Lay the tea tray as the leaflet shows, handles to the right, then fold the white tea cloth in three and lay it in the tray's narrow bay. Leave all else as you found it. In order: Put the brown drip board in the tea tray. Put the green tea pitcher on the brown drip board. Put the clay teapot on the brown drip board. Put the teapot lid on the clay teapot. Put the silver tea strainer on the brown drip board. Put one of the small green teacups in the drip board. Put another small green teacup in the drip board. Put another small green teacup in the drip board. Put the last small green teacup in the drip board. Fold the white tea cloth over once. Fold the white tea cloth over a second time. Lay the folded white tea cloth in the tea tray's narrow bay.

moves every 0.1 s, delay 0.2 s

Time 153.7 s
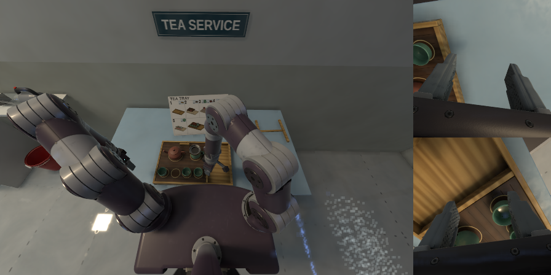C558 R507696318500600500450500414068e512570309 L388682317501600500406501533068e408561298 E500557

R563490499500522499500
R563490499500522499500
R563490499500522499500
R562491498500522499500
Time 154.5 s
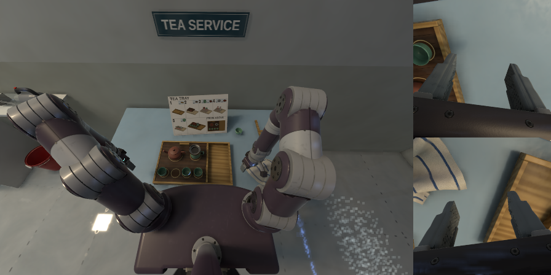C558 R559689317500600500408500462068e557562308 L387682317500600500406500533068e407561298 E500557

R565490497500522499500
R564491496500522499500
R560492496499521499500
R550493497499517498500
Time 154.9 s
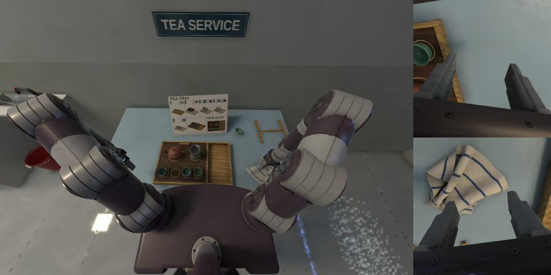C558 R585685317499600501400499493068e574561300 L387682317500600500406500533068e407561298 E500557

R537494498500513498500
R520496499500508499500
R507498499
hold
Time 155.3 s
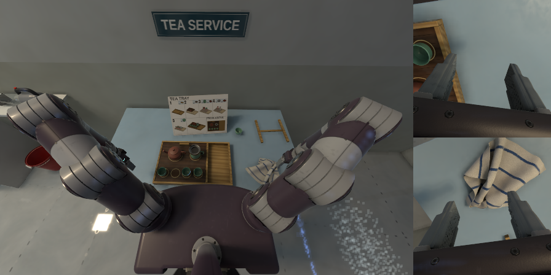C558 R607682316499600501402499520068e585562295 L387682317500600500406500533068e407561298 E500557

hold
B501497500
B503490500
B507479500
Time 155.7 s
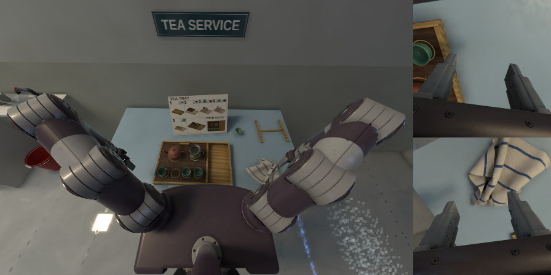C558 R608682316500600500402500521068e585562295 L387682317500600500406500533068e407561298 E500557

B511467499
B514457499
B516450499
B518444498
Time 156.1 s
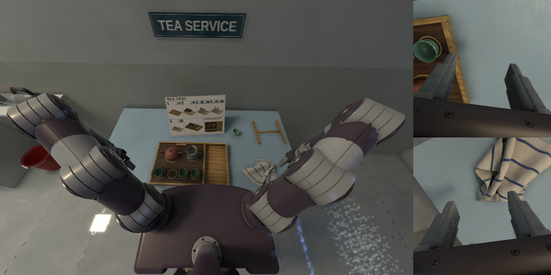C558 R609681316500600500402500521068e590562297 L389682318501600500406501533068e412561300 E500557

B520439498
B521437498
B520438499
B519441499
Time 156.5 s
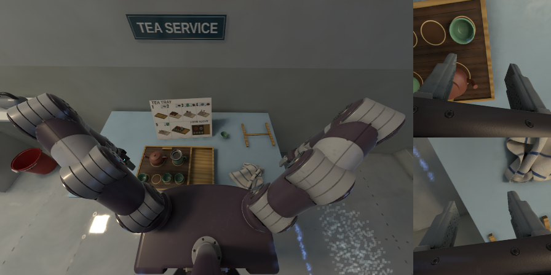C558 R608682316500600500402500521068e589562297 L388682317500600500406500533068e411561300 E500557

B518445498
B516452498
B513461499
B509471500
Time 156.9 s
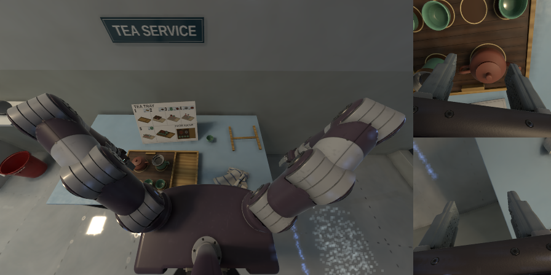C558 R607682316499600500402499521068e586562296 L387682317500600500406500533068e409561299 E500557

B505482500
hold
hold
hold
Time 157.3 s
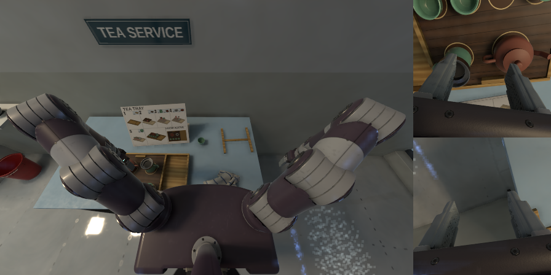C558 R607682315499600500402499521068e583561294 L386682317500600500406500533068e405561297 E500557

hold
hold
hold
hold
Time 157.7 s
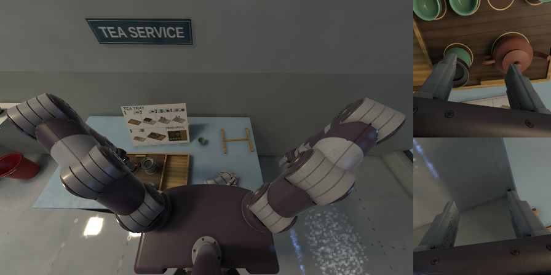C558 R608682316500600500402500521068e586562296 L388682317500600500406500533068e408561299 E500557

hold
L501500500
L510500506500504500500
L522500514500508500500
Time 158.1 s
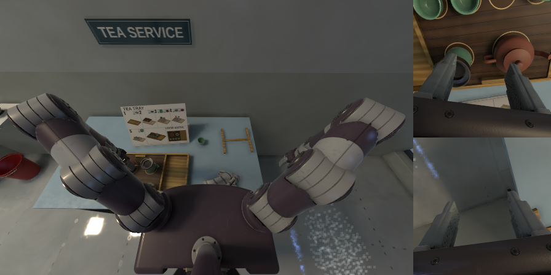C558 R608682316500600500402500521068e585562295 L387682317500600500406500533068e407561298 E500557

L536501523500511500500
L546502530500514500503
L550502533500516500500
L550502533501517499500
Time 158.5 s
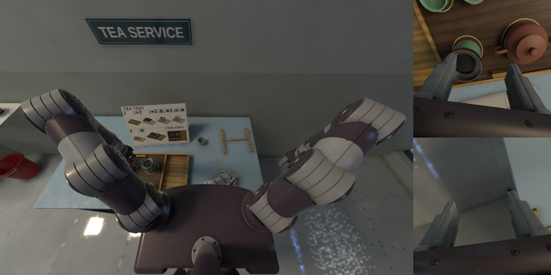C558 R608682316500600500402500521068e585562295 L399683325500600499411500545068e417561306 E500557

L550502533501517499500
L550502534501516499500
L550502534501516499500
L551502534501517499503
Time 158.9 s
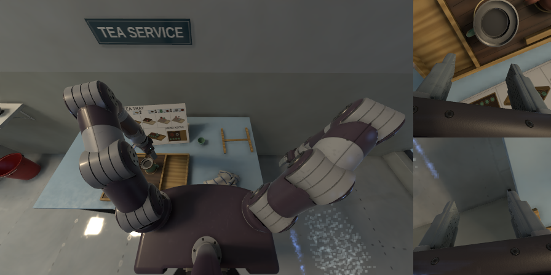C558 R608682316500600500402500521068e585562295 L420684340499600500424500565071e432563315 E500557

L551502534500517499500
L550502534500516498500
L550502534501516498500
L550502534501517499503
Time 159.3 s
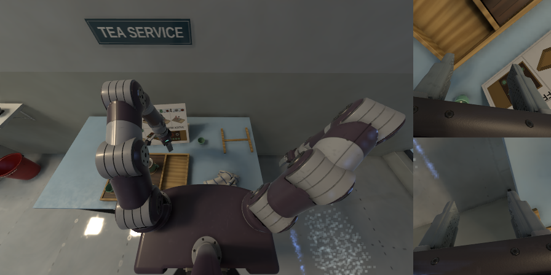C558 R608682316500600500402500521068e585562295 L439685353499600499440500580074e443566321 E500557

L550502535501517499500
L550503534501517499500
L548509533501517499500
L544517530501518499500
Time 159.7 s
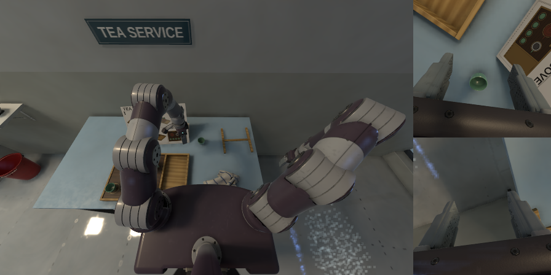C558 R607682315500600500402500521068e585562295 L461686368499600499461500592077e457573326 E500557

L530534521501519499500
L516547511501518499500
L505546504501515499500
L500534500501510499500
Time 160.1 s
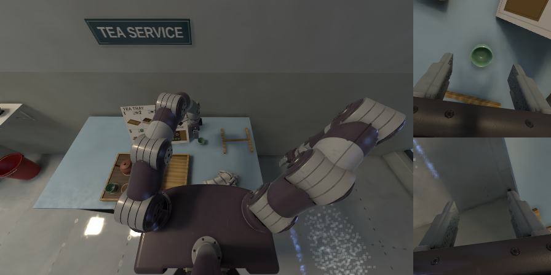C558 R607682315500600500402500521068e584562295 L479694380499600499487501599077e467588332 E500557

L498518499501505499500
L499506499
hold
hold
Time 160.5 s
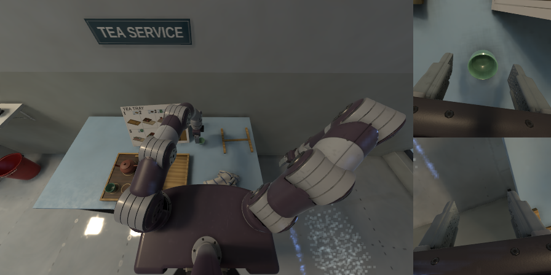C558 R607682315500600500402500521068e584562295 L481709381500600499503501600077e469602334 E500557

hold
hold
L498499499
L497499499
hold
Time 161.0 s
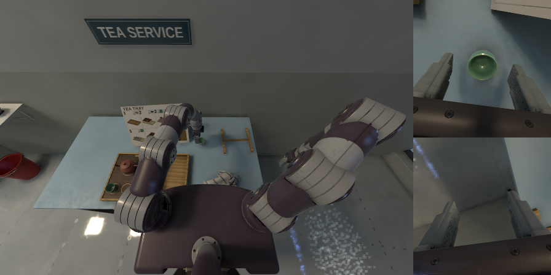C558 R607682315500600500402500521068e584562295 L481709381500600500503500600077e469602334 E500557

hold
hold
L506508501
L512518502
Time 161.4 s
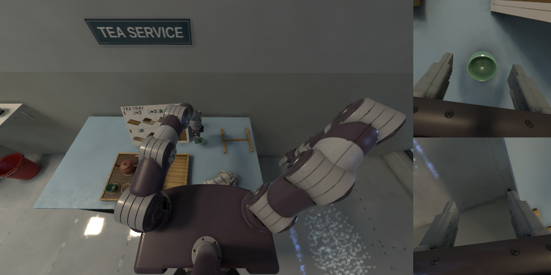C558 R607682315500600500402500521068e584562295 L480709381500600500503500600077e468602334 E500557

L513526501
L512529501
L509528500
L504523499
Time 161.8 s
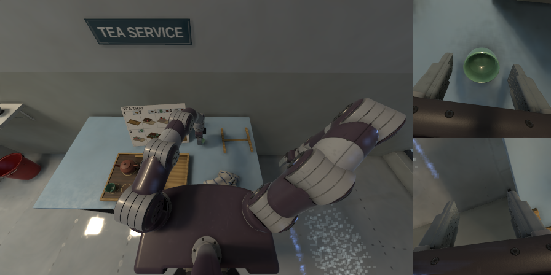C558 R607682315500600500402500521068e584562295 L485718382500600499503501600077e471610335 E500557

L501513499
L500505499
hold
hold
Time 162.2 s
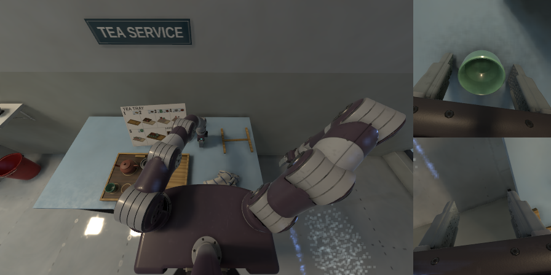C558 R607682315500600500402500521068e584562295 L487726382500600500503500600077e472621334 E500557

L499499499500500500464
hold
hold
hold
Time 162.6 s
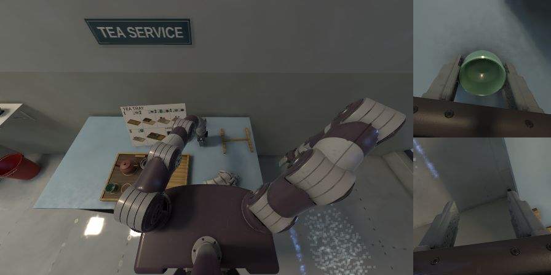C558 R607682315500600500402500521068e584562295 L487726382500600500503500600054e472622334 E500557

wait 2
L499486499
L499472499
L499461499
L499456498500500500500
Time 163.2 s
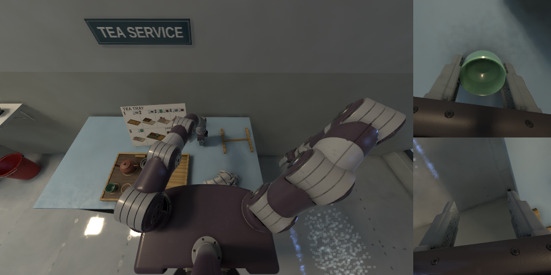C558 R607682315500600500402500521068e584562295 L487722382500600500503500600053e472619334 E500557

L498454498
L496453497
L490454492499498500500
L482457486499497500500
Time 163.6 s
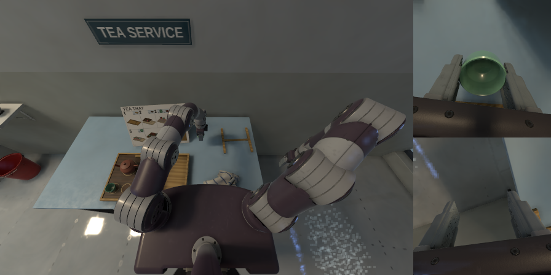C558 R607682315500600500402500521068e584562295 L487704382500600501503499600053e472602333 E500557

L471466477499495500500
L462477469499493500500
L455488464499492500500
L452496462499491501500
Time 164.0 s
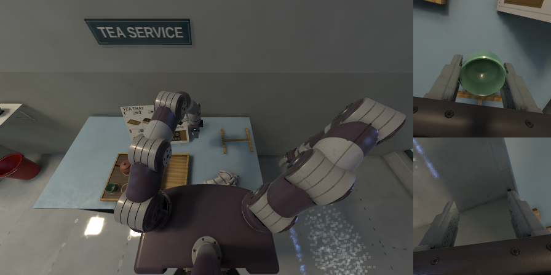C558 R607682315500600500402500521068e584562295 L478689375500600501497499600053e467582329 E500557

L450501461499491501500
L451501461499491500500
L451501461499491500500
L451501460499491501500
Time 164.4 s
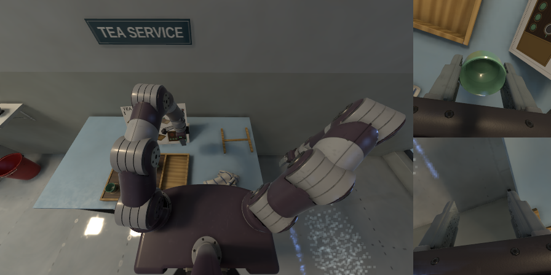C558 R607682315500600500402500521068e585562295 L458687360501600501484499599053e456571324 E500557

L451502460499491501500
Re499500500 L451502461500491501500e465493491
L451502461500491501500
L451501461499491501500
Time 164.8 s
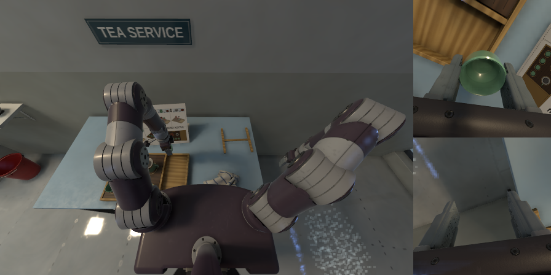C558 R608682316500600500402500521068e585562295 L435689342501600501470500595053e438566318 E500557

L451502461499491501500
L452502461499491500500
L452501461500491500500
L451501461500491501500
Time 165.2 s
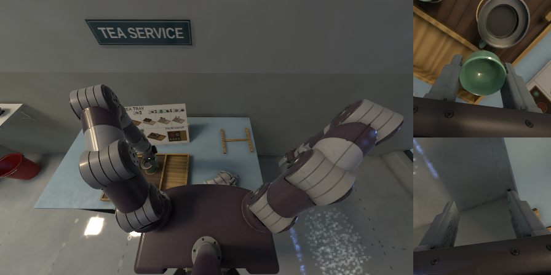C558 R608683316500600500402500521068e585563295 L417690327501600500459500591053e426565313 E500557

L451502461499491501500
L451502461499491501500
L451502461499491501500
L453504462500490501500
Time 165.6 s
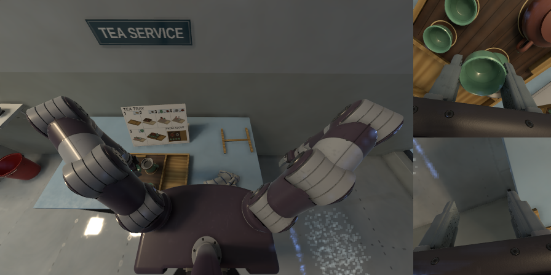C558 R608683316500600500402500521068e585563295 L396691312501600500447500585053e409565302 E500557

L459515466500490501500
L467527473499490501500
L481532484499492501500
L493529494499495501500
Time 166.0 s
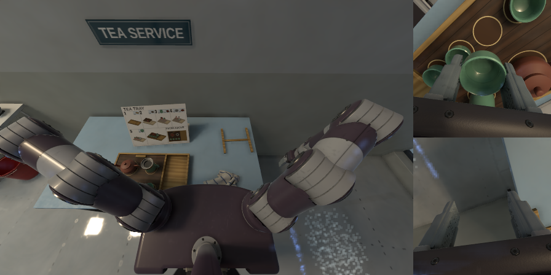C558 R608682316500600500402500521068e585563296 L376697296501600501434500575053e392573288 E500557

L499517499500497501500
hold
hold
L501499499
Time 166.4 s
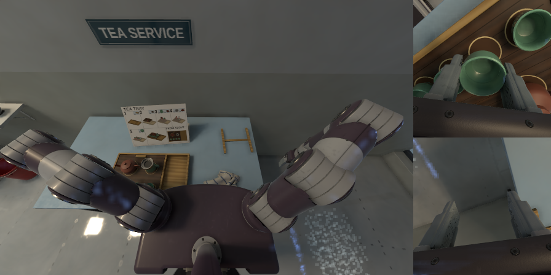C558 R608682316500600500402500521068e585563295 L375706295500600500430500571053e388580288 E500557

hold
hold
L501500500
hold
hold
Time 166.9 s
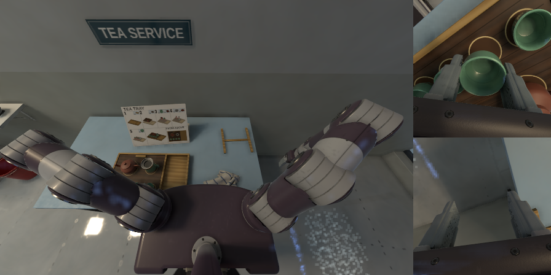C558 R608682316500600500402500521068e585563295 L375706295500600500430500571053e388580288 E500557

hold
L500508501
L499517504
L499522504
L499522502
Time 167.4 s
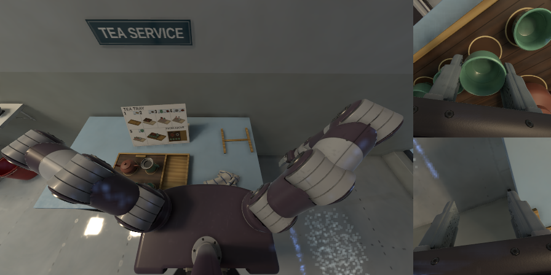C558 R608682316500600500402500521068e585563295 L375708295501600500430500571053e387584289 E500557

L500518500
L500512499
L501505499
L501501499500500500515
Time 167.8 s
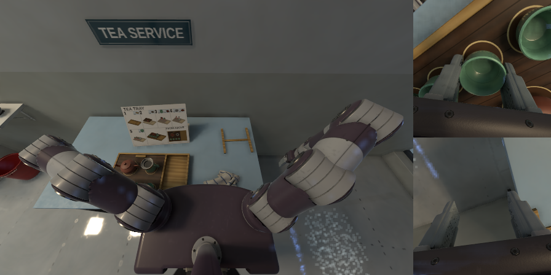C558 R608682316500600500402500521068e585563295 L375717296501600500430500571053e386591290 E500557

hold
hold
hold
hold
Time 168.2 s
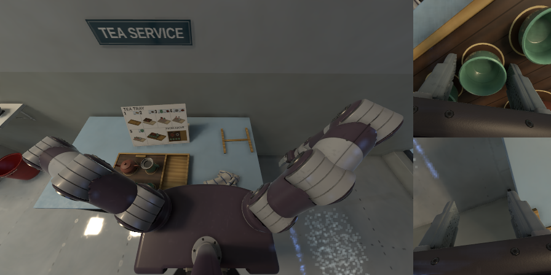C558 R608682316500600500402500521068e585563295 L375718296501600500430500571068e385592291 E500557

hold
R488500502500492500500 L500487500
R474501505500483500497 L500475500
R460502509500474500500 L501465500
R449503511500467500497 L503460501
R443503512500463501500 L514461506500502500500
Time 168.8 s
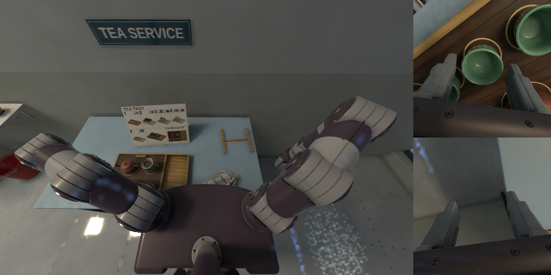C558 R600683317500600500400500504065e582562297 L375711296500600500430500571068e386587290 E500557

R441503513500462501500 L527468512500503500497
R441503513501462501500 L540481518500504500500
R441503513501462501495 L549493522500505499497
R441503512500463501500 L552500523500505499500
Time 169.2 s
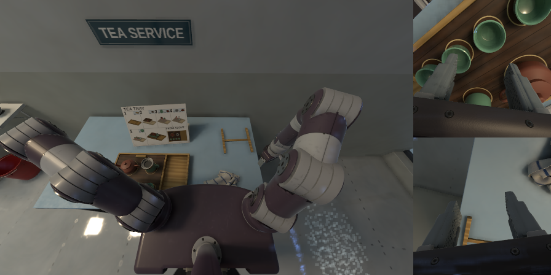C558 R576684323501600499412501452062e569561304 L382696300499600500432499573065e395572291 E500557

R441503512500463501500 L552502524500505499500
R441503512500462501500 L552501524500505499500
R441503512500462502496 L552500525500505499497
R444505511500462502500 L552500525500506499500
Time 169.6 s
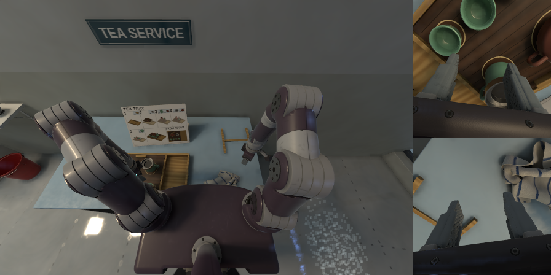C558 R551686329501600500451500413057e551561309 L405697310500600500438500578063e408570303 E500557

R449511510500462502500 L552500525500506499500
R464524507500463501500 L552501526500505499500
R479536504501465501500 L552500527501505499496
R491537502501471502500 L553500526501505499500
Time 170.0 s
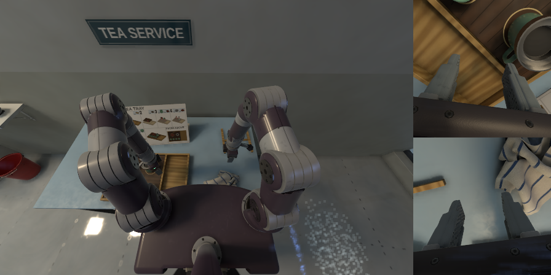C558 R529690334501600500505499400053e534565313 L427698321499600499444500583060e428571313 E500557

R498530500501478501500 L552500525500505499500
R501517499501488501500 L545500522500505499500
L537499519501504499500
L532499518501503499496
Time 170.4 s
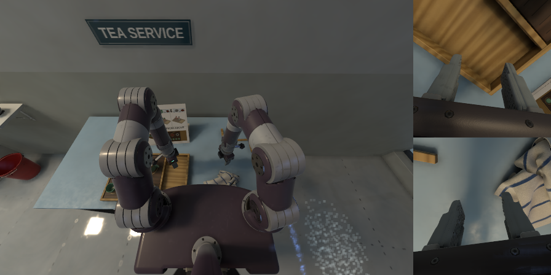C558 R525705334500600500544500410053e528579319 L451699331499600499451500587056e451573324 E500557

L529499516500503499500
R499500499 L527499514500503499500
L526500513500502500500
L525500513500502501500
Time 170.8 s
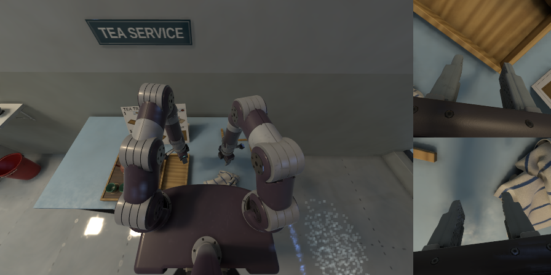C558 R525705334500600500544500410053e529579320 L462700337500600500454501589052e459573327 E500557

L521504511501503501500
L515513507501503500500
R500499499 L509516503
L504509501500501499500
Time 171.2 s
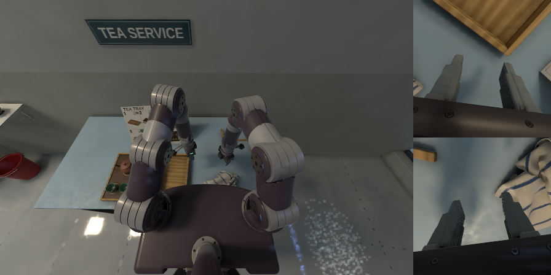C558 R525705334500600500544501410053e528579320 L472701342499600500458500591052e467575328 E500557

hold
hold
hold
hold
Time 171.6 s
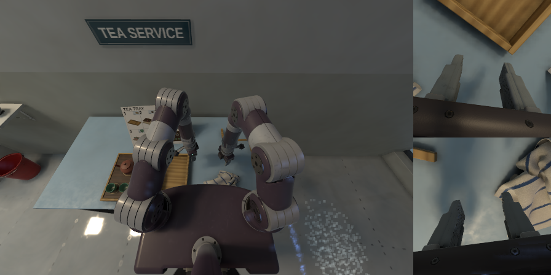C558 R525705334500600500544500410053e528579320 L473705343500600500459501591052e470579329 E500557

hold
L500499499
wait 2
B496500500
B485500500
L499498497 B470500500
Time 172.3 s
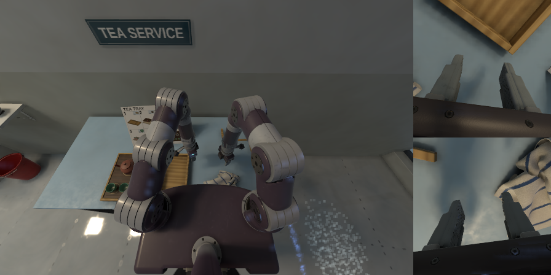C558 R525705334500600500544500410053e528579320 L473705343500600500459500591052e469579329 E500557

B460500500
B459500500
B468500500
B483500500
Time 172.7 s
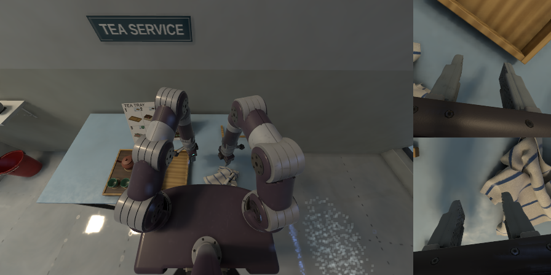C558 R525705332500600500544500410053e528579317 L473705341500600499459501591052e469579327 E500557

B490494500
B485484500
B475473500
B467467500
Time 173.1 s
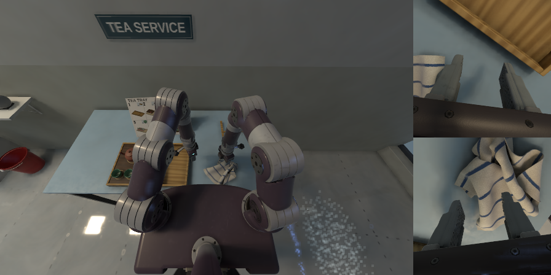C558 R526705335500600501544501410053e530579321 L474705344501600500459500591052e470579331 E500557

B464465500
B468470499
L498501503500500500500 B479479499
R496502507499500499500 L496503507 B491491500
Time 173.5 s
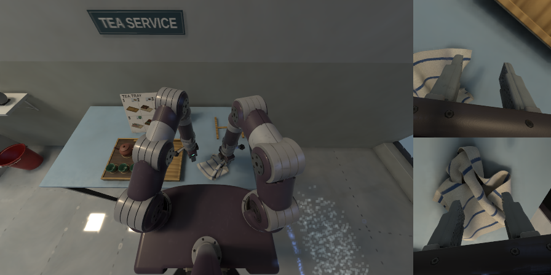C558 R525705334499600501544501410053e528579320 L473704342500600500459500591052e469579329 E500557

hold
hold
hold
hold
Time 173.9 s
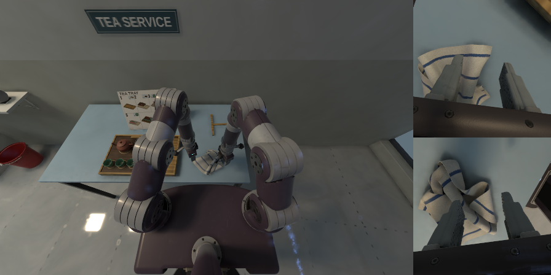C558 R524705335500600500544500410053e527579320 L472705343500600500459500591052e468579330 E500557

hold
hold
hold
hold
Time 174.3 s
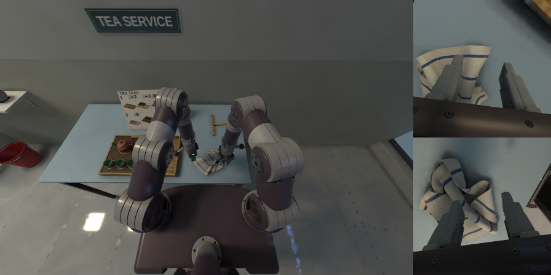C558 R525705334500600500544500410053e528579320 L473705343500600500459500591052e469579329 E500557

hold
R499503497500500500497 L501503499500511500500
R498508496500500500495 L502507499500524500497
R496513495 L501510500500532500500
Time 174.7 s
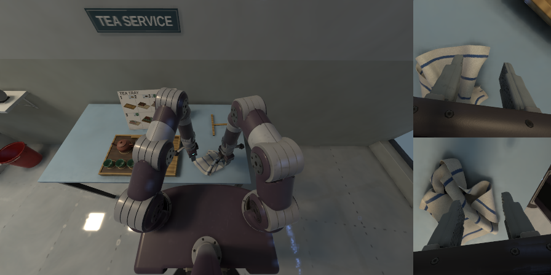C558 R525705334500600500544500410053e529579320 L473705342500600500459500591052e470579329 E500557

R494516494500500500497 L501512502500535500500
R493520493 L501513501500536500500
R493522492 L502512501500537500496
R494521492500500500500e493521498 L502512500500537500500e502507503
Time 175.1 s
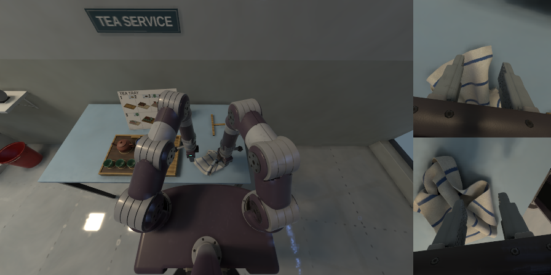C558 R523711333500600500544500410045e526584321 L474709343500600499502501600049e470583331 E500557

R495518494e495519496 L502512501500537499500e501513504
R497515496e497516497 L502512501500537499500e501513504
R499512498500500500497e498513499 L502512501500536500497e501514504
R499510499e499512500 L501516501500531500500e502518504
